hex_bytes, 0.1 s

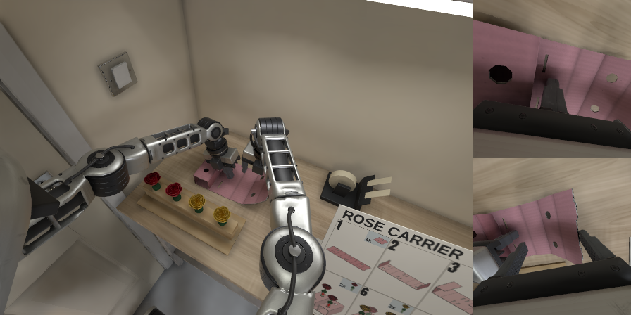R 87 557 395, 1 100 10, 89 3 -45, 96. L -9 639 454, 29 95 -10, 85 -31 -43, 0. Camera 655, 2 77 64, 100 -2 0

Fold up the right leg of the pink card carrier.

8048A88308077D28082468007FB7FE800800800FF2
